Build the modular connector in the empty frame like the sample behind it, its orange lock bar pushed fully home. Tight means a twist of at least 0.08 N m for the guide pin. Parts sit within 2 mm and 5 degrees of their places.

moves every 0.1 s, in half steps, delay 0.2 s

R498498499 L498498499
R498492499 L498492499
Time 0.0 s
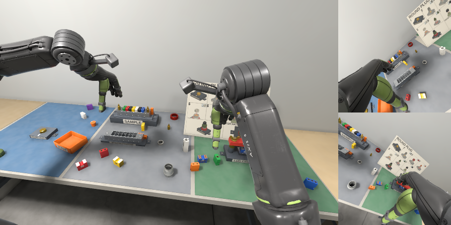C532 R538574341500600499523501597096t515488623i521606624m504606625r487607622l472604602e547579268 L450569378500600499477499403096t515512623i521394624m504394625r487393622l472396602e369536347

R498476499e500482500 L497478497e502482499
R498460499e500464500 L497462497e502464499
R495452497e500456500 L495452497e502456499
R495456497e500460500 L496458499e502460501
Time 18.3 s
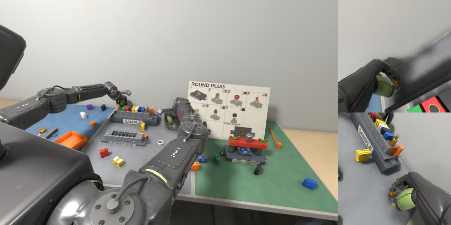C532 R506641439501600500461500592008t515533624i524560625m507553625r490540566l479540559e520582343 L426641483500600500487500401008t515464624i524442625m506440625r490460565l479461558e384578393

Rt501508498l500500497 Lt501488496r500500497l501499497
Rt502507498r500500497
Rt502509497i498492497r500500497l501500498 Lr500500497
Rt502510497i498491497l501501498 Lr500500497l500500498
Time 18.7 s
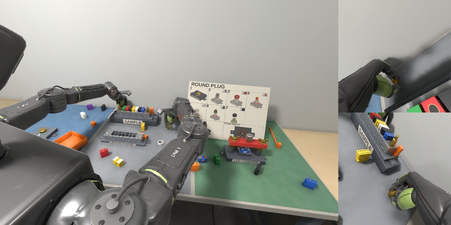C532 R506640439500600500461500592005t514536624i524560626m506552624r490540562l479540556e520582343 L426641483500600500487500401007t516463624i524442625m506440625r491460561l479460555e384578393

Rt502511497r500500497l501501498
Rl500500498 Lr499499497l500500498
Rt503511497i498490497r500501497l500500498 L501494496
R498492494500498500500l500500498 L501488496
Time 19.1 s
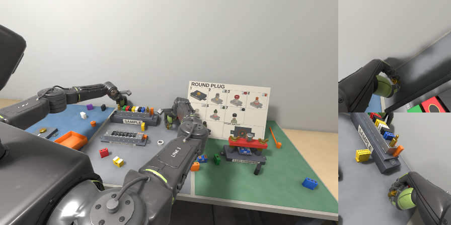C532 R506641439500600500461500592005t514536624i524560626m506552624r490540560l479540554e520582343 L426641483500600500487500401007t516463624i524442625m506440625r490459558l479460553e384578393

R495472491500492500500t503512497l500501498 L500466494r500499499l500499499
R489450485501484502500i498489496r499501498 L498442494500498500500
R472434471501464502500t503512496 L499410490500494500500e490450503
R455428457502446499500r500501499l500501499e509470501 L498392480500490500500r500498499l500499499e483438499
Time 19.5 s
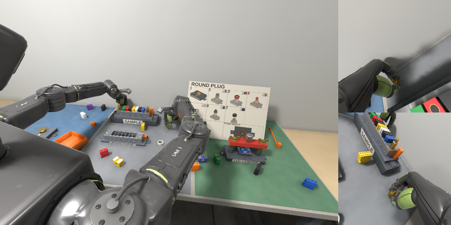C532 R504635438500600500456500590004t514537624i525560626m506552624r490541557l479541552e522580342 L426635483500600500488500401007t516463624i524442625m506440625r490458557l478459551e382574394

R447438449502438499500t504513496i497488496r500502499 L497396455500482500500e461438497
R444454448500434500500t504513495i497488495m500498499 L493412429500474500500e448442493
R439468445498430501500t505513495 L490430407501464502500e448450489
R434476443499428502500i497487495m500499500 L489444390498458501500e456454486
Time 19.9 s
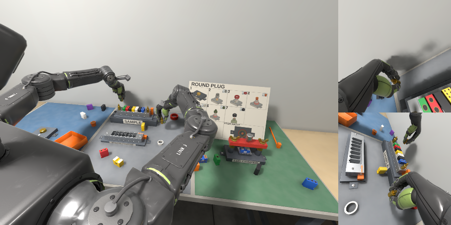C532 R494623428501600501421500561004t513537624i525560626m506552624r490543556l478542551e524575341 L426614474500600500501500400007t516463624i524442625m506440625r490457556l478458550e372560393

R431488438499426502500 L491460375498452501500e467464487
R432496437500428500500 L492474371498450501500e483472491
R436506440500436500500 L493488368498448501500e496480495
R444516448498448501500 L494504370498446501500e508490500
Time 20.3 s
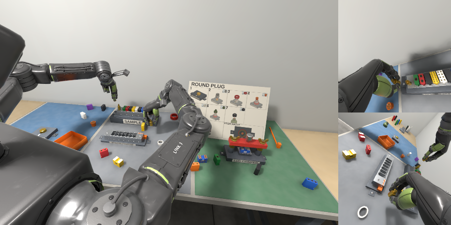C532 R478620416500600501401500510003t513538624i525560626m506551624r490543556l478542551e519575344 L424604449501600501535501406007t516463624i524442625m506440625r490457556l478458550e363551390

R456520459498462501500 L498528377496448501500e518502505
R470520471498474501500 L503552388496452501500e535492506
R484516482500486500500 L504570411496460501500e544488505
Rt506513496i496486495m501501501 L503574441498470501500e536508508
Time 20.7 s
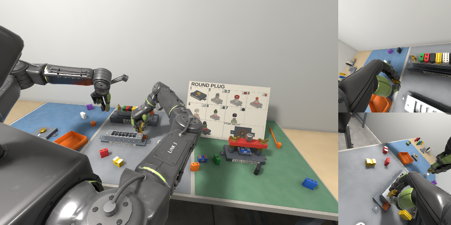C532 R468624407500600500402500479003t513538624i525560626m506551624r490543556l478542551e515577346 L423610423500600501568500427007t516463624i524442625m506440625r490457556l478458550e366549390

L501566462498480501500e528526510
L501550475498488501500
Ri497487495 L502528485498494501500
L500510494
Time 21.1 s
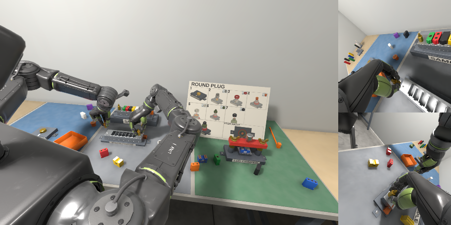C532 R468625407500600500403500478004t515538624i524560626m506551624r490543556l478542551e515578346 L423625413500600500580500440007t516463624i524442625m506440625r490457556l478458550e371552392

hold
hold
hold
hold
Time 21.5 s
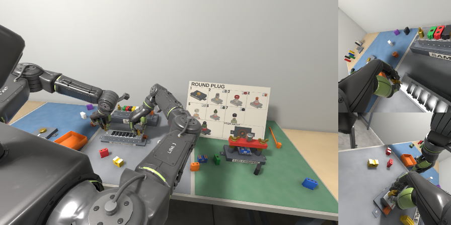C532 R468625407500600500402500478004t515538624i524561626m506551624r490543556l478542551e515578346 L423626413500600500580500440007t516463624i524442625m506440625r490457556l478458550e372553392

hold
L502498499
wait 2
R503498503 L502498499
R507498508 L504498499
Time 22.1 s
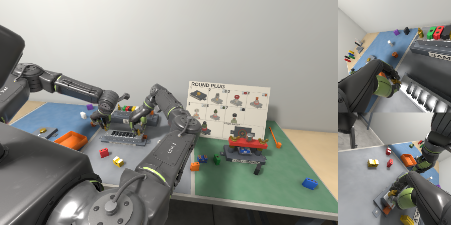C532 R468625407500600500402500478004t515538624i524561626m506551624r490543556l478542551e515578346 L423626413500600500580500440007t516463624i524442625m506440625r490457556l478458550e372553392

R505496509 L504504499
R504498505 L501510498
R502502501 L501512498
R501506498 L501510498
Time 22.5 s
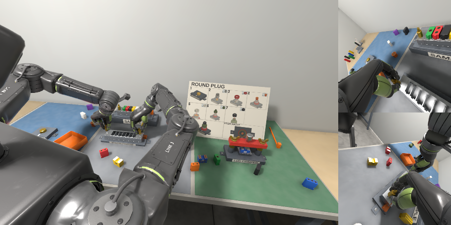C532 R469625409500600500402500478004t515538624i524561626m506551624r490543556l478542551e512578347 L424627414500600500580500440007t516463624i524442625m506440625r490457556l478458550e373554392

R501508496 L501508496
R501508496 L499506496
R501508498 L499506498
R501508498 L501508498
